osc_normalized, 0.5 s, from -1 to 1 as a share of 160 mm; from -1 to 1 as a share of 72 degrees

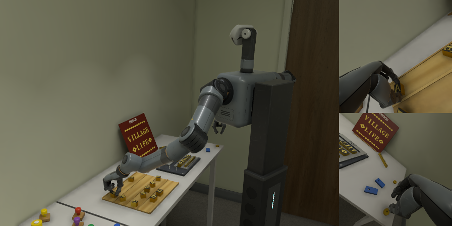R 458 -313 926, 2 0 -100, 92 40 2, 16, tips 17 31 124, 25 63 125, 6 63 125, -13 41 67. L 339 592 835, 4 1 -100, -88 -47 -4, 10, tips 16 -28 123, 25 -64 125, 6 -44 69, -13 -40 61. Base. Camera -853 1256 1613, 73 -62 -27, -64 -77 2

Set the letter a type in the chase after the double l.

[0.000, 0.000, 0.000, 0.000, 0.000, 0.000, 0.67, 0.000, 0.000, 0.000, 0.000, 0.000, 0.000, 0.000, 0.000, 0.000, 0.000, 0.000, 0.000, 0.004, -0.030, 0.184, 0.000, 0.003, 0.003, 1.00, 0.006, -0.003, 0.003, 0.000, 0.000, 0.000, 0.000, 0.000, -0.019, 0.000, -0.003, -0.016, 0.000, 0.000, 0.000]
